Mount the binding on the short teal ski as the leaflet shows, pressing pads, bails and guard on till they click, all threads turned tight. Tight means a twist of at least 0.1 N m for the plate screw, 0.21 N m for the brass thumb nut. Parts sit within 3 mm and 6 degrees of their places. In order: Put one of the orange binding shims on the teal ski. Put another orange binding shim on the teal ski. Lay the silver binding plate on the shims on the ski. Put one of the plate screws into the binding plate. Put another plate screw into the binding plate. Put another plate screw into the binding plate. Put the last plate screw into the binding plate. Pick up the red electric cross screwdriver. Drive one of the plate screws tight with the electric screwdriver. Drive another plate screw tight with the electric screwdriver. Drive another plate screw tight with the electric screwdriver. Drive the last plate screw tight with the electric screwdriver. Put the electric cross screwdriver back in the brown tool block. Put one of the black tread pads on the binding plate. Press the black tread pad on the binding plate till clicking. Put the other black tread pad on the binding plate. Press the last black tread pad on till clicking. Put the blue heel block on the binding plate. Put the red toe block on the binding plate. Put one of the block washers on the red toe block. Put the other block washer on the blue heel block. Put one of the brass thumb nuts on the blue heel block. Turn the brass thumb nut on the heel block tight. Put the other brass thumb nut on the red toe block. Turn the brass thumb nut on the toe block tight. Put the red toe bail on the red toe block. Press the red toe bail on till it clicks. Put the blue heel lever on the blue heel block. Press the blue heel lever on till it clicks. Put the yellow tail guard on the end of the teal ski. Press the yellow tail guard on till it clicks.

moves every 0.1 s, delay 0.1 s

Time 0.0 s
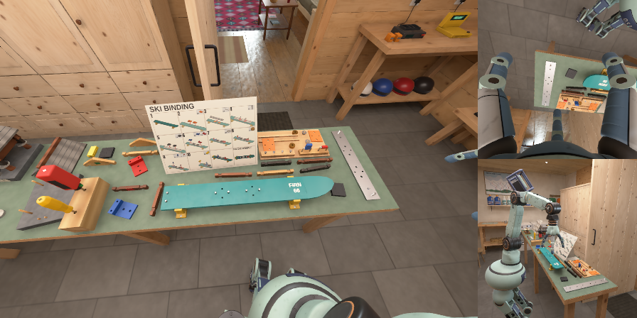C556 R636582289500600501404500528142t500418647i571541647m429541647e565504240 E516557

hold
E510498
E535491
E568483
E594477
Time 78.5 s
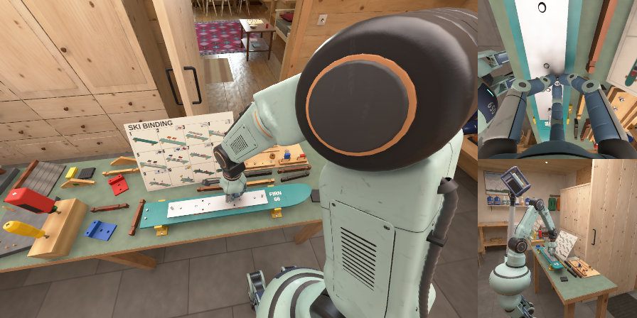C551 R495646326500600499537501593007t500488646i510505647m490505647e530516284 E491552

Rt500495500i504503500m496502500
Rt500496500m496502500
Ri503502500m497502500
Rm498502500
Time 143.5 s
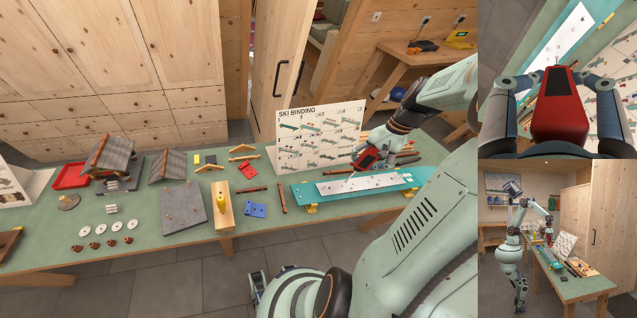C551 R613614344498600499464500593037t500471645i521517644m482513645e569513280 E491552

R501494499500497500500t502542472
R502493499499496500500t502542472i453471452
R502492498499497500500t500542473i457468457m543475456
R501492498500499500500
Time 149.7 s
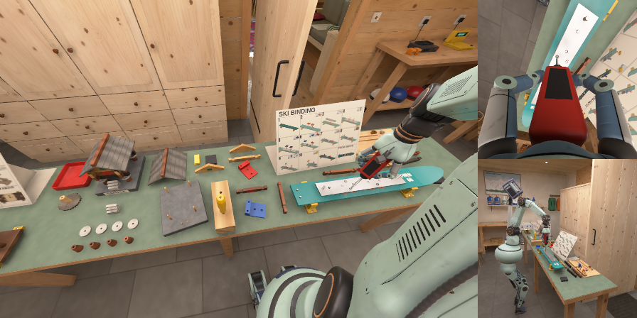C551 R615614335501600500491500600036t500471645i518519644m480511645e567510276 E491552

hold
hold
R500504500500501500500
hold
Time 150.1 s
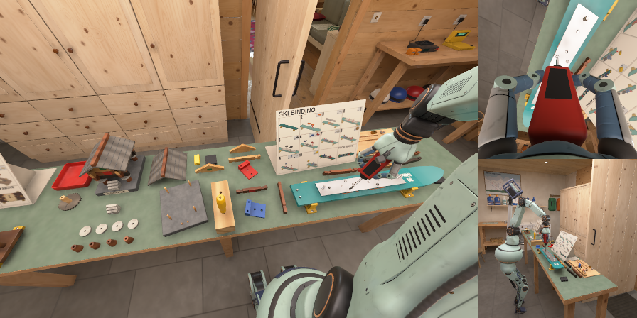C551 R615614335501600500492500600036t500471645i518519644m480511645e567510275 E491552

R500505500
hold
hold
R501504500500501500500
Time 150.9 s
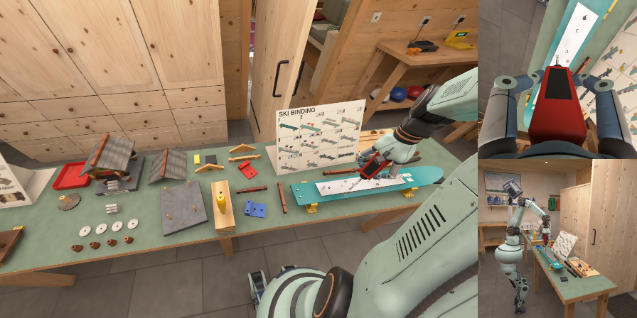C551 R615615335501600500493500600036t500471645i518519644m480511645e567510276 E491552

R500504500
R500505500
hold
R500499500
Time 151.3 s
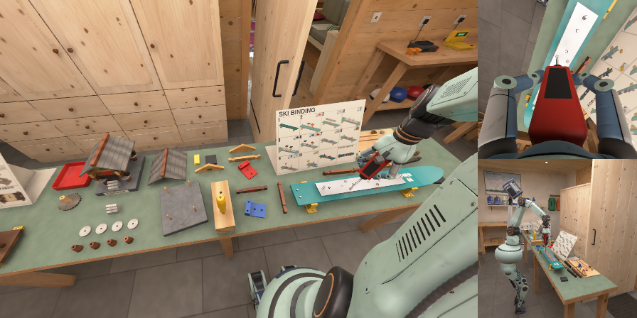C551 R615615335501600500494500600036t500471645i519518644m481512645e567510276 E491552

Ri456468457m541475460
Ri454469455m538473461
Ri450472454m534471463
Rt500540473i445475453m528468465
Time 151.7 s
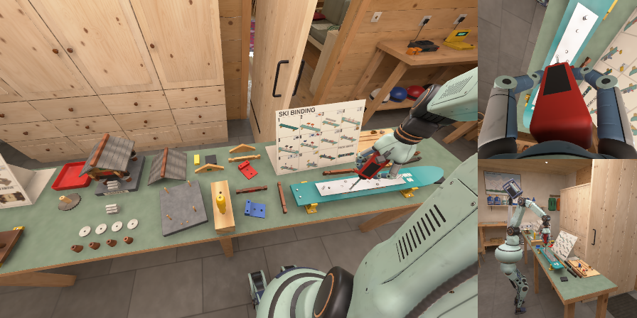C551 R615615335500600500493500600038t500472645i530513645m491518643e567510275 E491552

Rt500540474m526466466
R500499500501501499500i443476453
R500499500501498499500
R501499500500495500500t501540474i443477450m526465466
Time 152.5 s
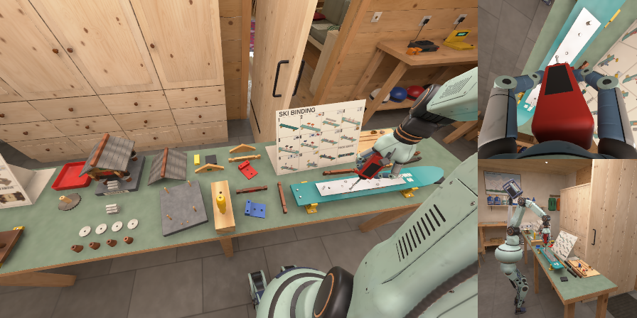C551 R615615335500600500478500598036t500473644i526517645m487515644e567510275 E491552

R501495500500500500500
hold
Rt501541474i448474451m532466462
Rt501541474
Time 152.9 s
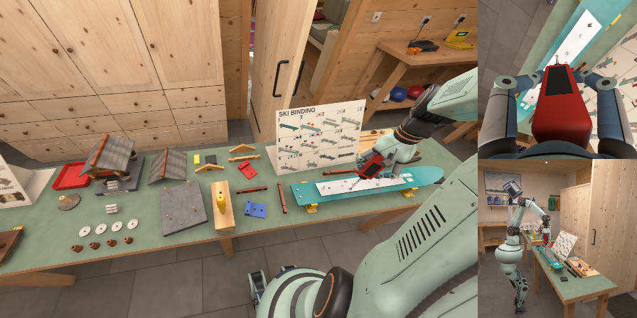C551 R615614335500600500474500597036t500472645i524517645m485514645e567510275 E491552

Rt501541474i448475451
R501494500500499499500t501541474
R501493500500497499500t502541473m533465461
R501493500500496500500i455468456m539473457
R501492500500496500500
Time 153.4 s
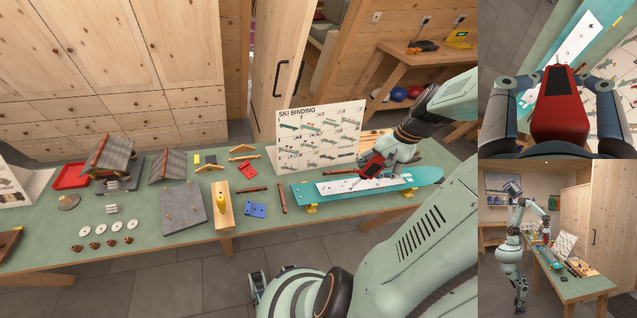C551 R615614335501600500471500596035t500472645i518520644m483513645e567510275 E491552

hold
hold
Ri460466458m541478458
hold
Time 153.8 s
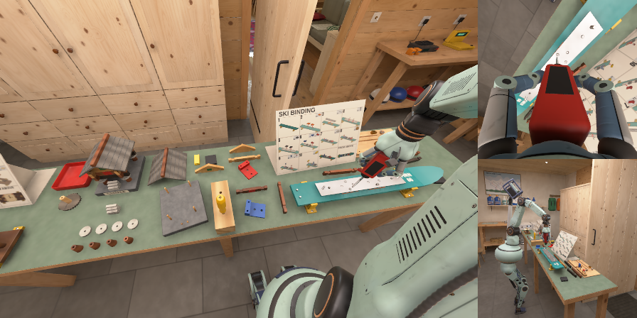C551 R615612336501600500467500594034t500472645i516520644m482510644e566510275 E491552

hold
hold
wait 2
R500499499
R501497499500501500500
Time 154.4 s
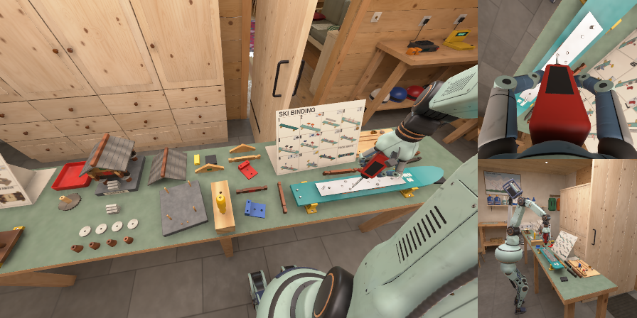C551 R615613335501600500467500594034t500472645i517520644m483510644e566510275 E491552

R509495501500502500500i461465458m541479459
R518494502500503500500
R529496504500506500500
R537498505500508500500
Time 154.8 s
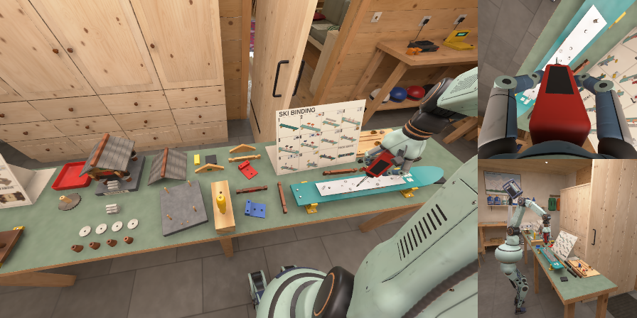C551 R621611336501600500471500596034t500472645i517520644m483510644e568511276 E491552

R540499505500509500500
R539499505500509500500
R534499504501507499500
R527499503501506499500
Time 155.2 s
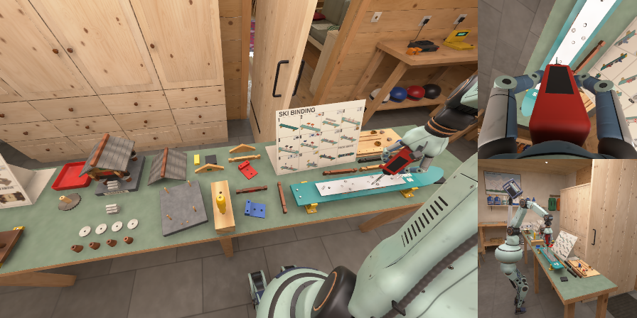C551 R637611338500600500483500599034t500472645i517520644m483510644e578515281 E491552

R517499502
R510499501500502500500
R504499501m542480459
R502499500
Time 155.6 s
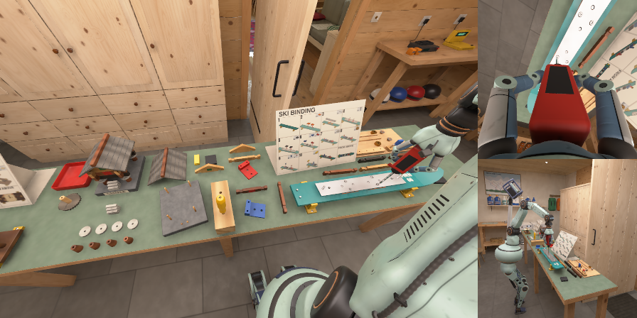C551 R644611339500600500488500599034t500472645i517520644m483510644e583518283 E491552

hold
R500499500
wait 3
R501499501499501501500
R502500503499501502500i461464457
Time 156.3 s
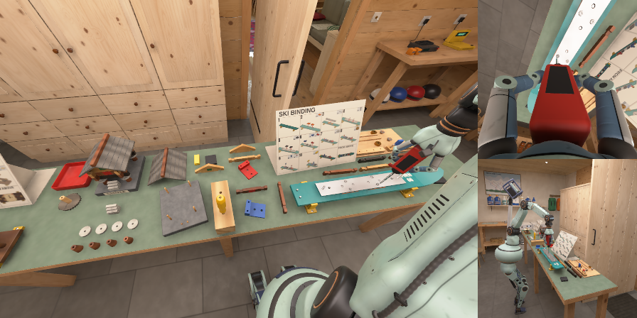C551 R645611339501600500488500599034t500472645i517520644m483511644e583519284 E491552

R503501504499500502500
R502501503499500502500
hold
R500500500500500501500
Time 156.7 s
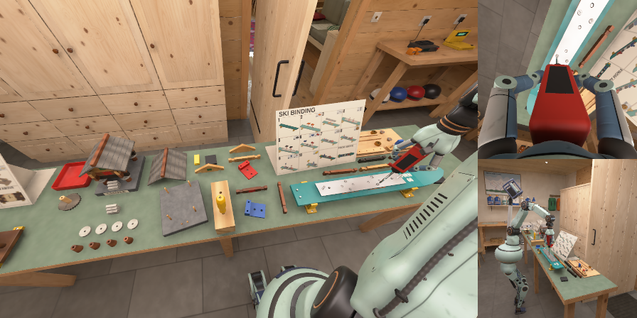C551 R645612340498600499489501599034t500472645i517520644m483511644e586521285 E491552

hold
Rm542481460
hold
hold
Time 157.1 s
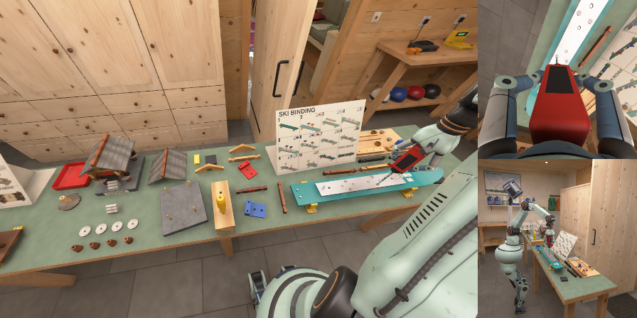C551 R645612340497600499489501599034t500472645i517520644m483511644e586521286 E491552

R500498500
hold
hold
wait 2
R500501500500499500500
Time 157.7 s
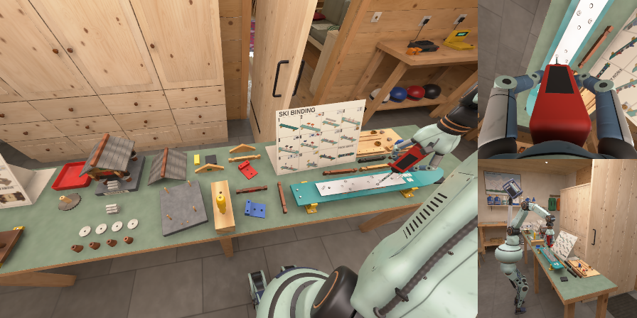C551 R646612340497600499489501599034t500472645i518520644m484511644e586521286 E491552

R500502500
R500502500
R500501500
R500501500
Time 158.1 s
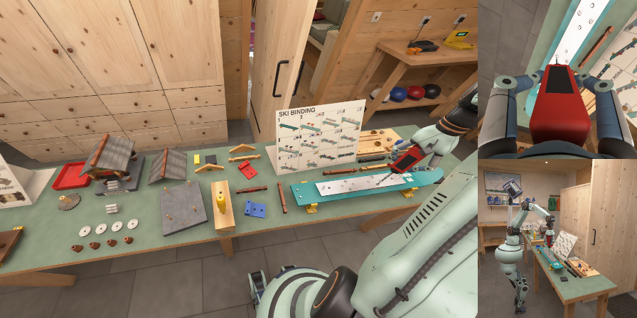C551 R646613340497600499488501599034t500472645i518520644m484511644e586521286 E491552

R500501500
R500502500
R500502500
R500499500
hold
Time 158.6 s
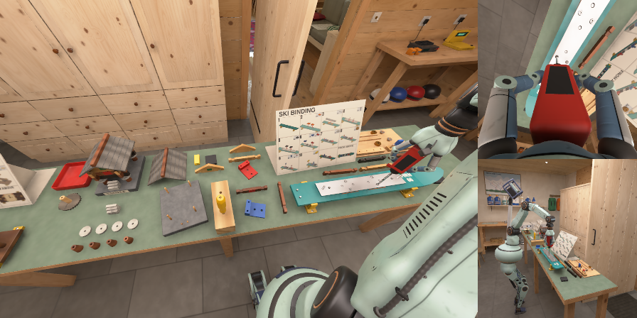C551 R646613340497600498488501599034t500472645i518520644m484511644e587521286 E491552

hold
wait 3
Ri461463456m542482460
R500501500
R500503500
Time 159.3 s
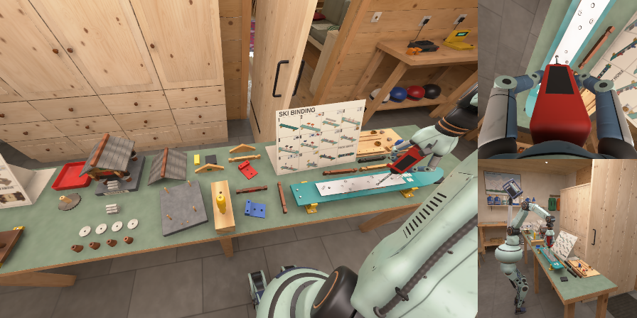C551 R646613340497600498488501599034t500472645i518520644m484511644e587521286 E491552

R499505500
R500505500500501500500
R500505500m541481462
hold
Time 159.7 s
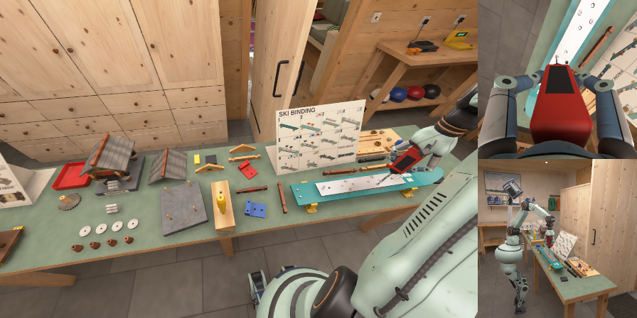C551 R646613340497600499489501599034t500472645i519519644m485512644e587521286 E491552

R500505500
R500505500500501500500
hold
R500506500
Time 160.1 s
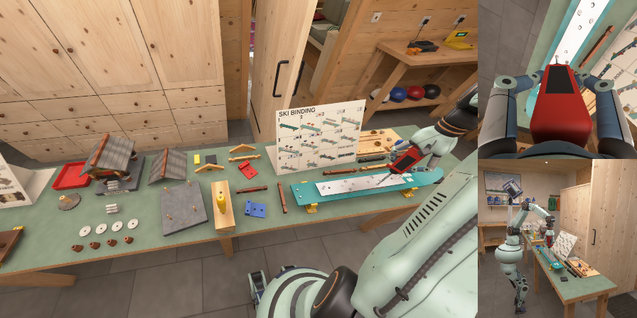C551 R646613340497600499490501599034t500472645i519519644m485512644e587521286 E491552

hold
R500505500
R500505500500501500500
hold
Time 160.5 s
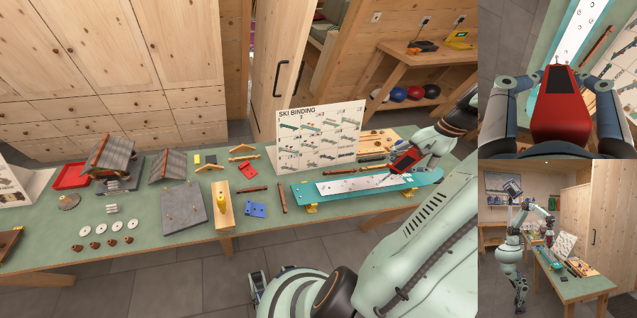C551 R646614340497600499490501599034t500472645i519519644m485512644e587521286 E491552

R500505500
hold
R500506500500501500500
hold
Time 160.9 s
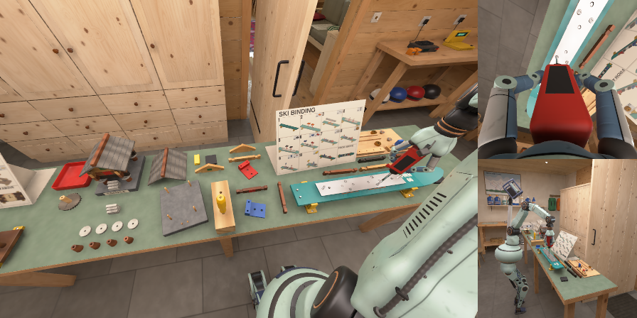C551 R646614340497600499491501600034t500472645i519519644m485512644e587521286 E491552

R500505500
hold
R500505500500501500500i459464455m540481463
R500506500
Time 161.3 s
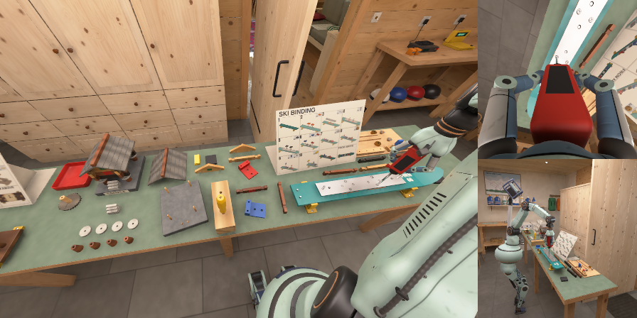C551 R646614340497600499492501600034t500472645i519519644m485512644e587521287 E491552

hold
hold
R500505500500501500500
hold
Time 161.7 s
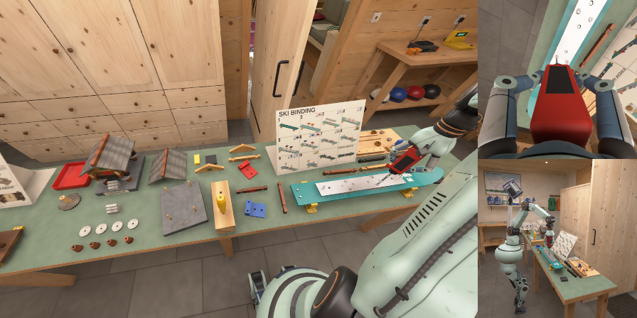C551 R646614340497600499492501600034t500472645i519519644m485512644e587522287 E491552

R500505500
hold
R500506500500501500500
hold
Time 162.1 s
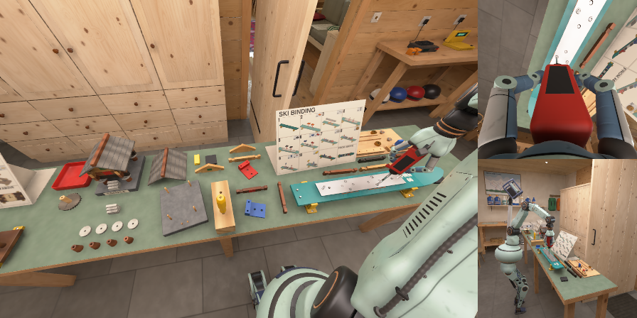C551 R646614340497600499493501600034t500472645i519519644m485512644e587522287 E491552

hold
R500505500
Rm540481464
R500505500500501500500
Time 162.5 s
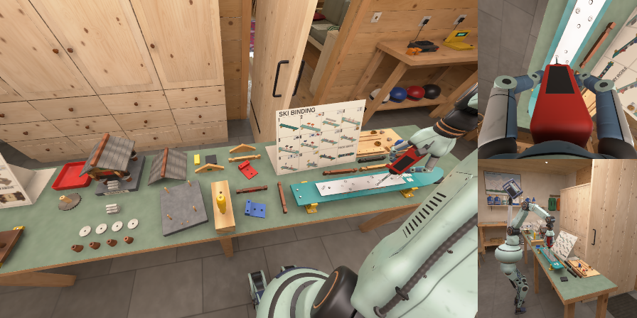C551 R646615340497600499494501600034t500472645i519519644m485512644e587522287 E491552

hold
R500505500
hold
R500506500500501500500
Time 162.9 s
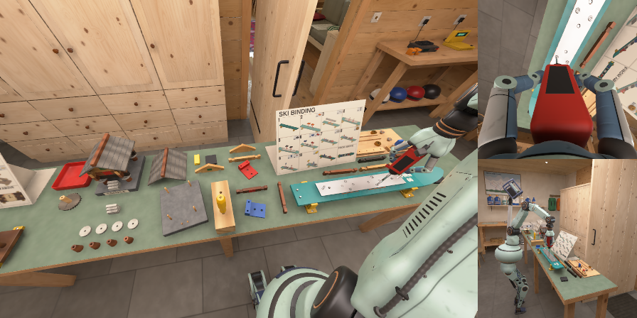C551 R646615340497600499495501600034t500472645i519519644m485512644e587522287 E491552

hold
hold
R500499501i457465454m538479465
R500499500t500539475i451468454m531476469
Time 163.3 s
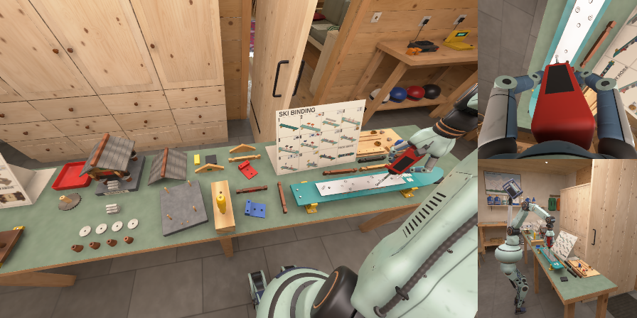C551 R646615341497600499495501600035t500474644i526518645m491516643e587522287 E491552

Ri445472452m524473473
hold
Rt501538475i445473452m523472473
hold
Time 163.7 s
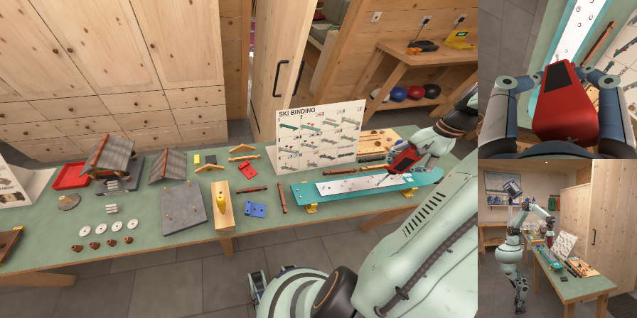C551 R646615341497600498494501600036t500475644i531516645m495517642e587522287 E491552

R499499499500500500500t501538476i444474452m523471473
R499499500500498500500
R499499500500494500500t501538475i444474451m523470472
R499499500501491500500t501538475i444474449
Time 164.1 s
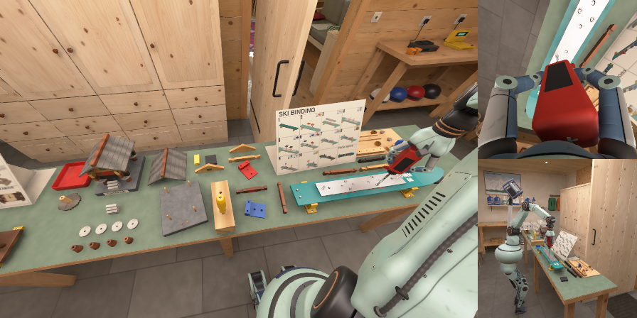C551 R646615341497600498489502599036t500474644i529517645m494517643e587522287 E491552

R499499500501489500500t502538476i444472447m525470471
R500499500500488500500t502538476i446472447m526470470
R500498501500488500500t502537476m528470469
R500497501500488500500t502538476
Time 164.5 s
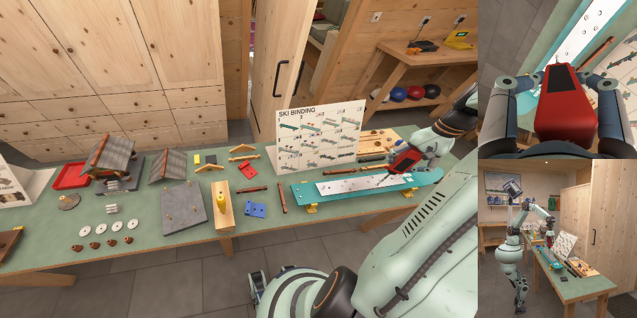C551 R645615341498600498470501595034t500474644i522520644m488514644e587522287 E491552

R500496501500491500500t502538476m532472468
R500495500500495500500t502538476m534473467
R500495500t502539475i455468449
Rt502539475m536475466
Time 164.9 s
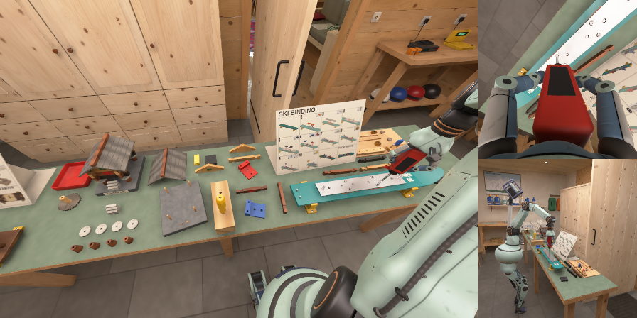C551 R645615341499600498458501591034t500473644i516522643m483511645e586521287 E491552

R499495500500501501500t502539475
Rt501539475
Rt501539475i457467450
R499495500500499500500t501539475m537476467
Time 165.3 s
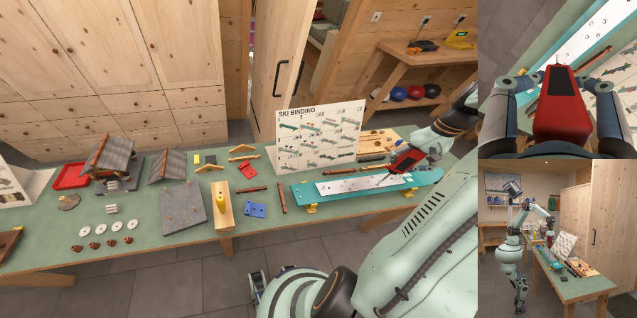C551 R645615341498600498457501590034t500473645i515522643m483511645e586522287 E491552

R499494500500496500500t501539475
R499493500500495501500t501539475m538477467
R500492501500494501500t501539474i459466450m539478466
R500492501500496501500t500540473i463464459m542477457
